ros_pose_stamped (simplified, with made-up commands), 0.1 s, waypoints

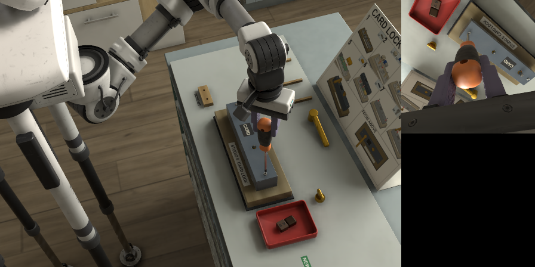R 607 -218 1137, 1 2 -100, -78 63 1, 31. Base. Camera 374 -912 2013, 8 64 -77, 97 -24 -10
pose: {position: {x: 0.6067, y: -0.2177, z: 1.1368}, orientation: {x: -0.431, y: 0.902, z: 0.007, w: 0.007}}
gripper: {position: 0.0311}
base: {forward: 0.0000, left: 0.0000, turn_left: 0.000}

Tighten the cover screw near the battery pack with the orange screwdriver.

pose: {position: {x: 0.6061, y: -0.2152, z: 1.1343}, orientation: {x: -0.431, y: 0.902, z: 0.007, w: 0.007}}
gripper: {position: 0.0226}
base: {forward: -0.0005, left: -0.0001, turn_left: 0.000}
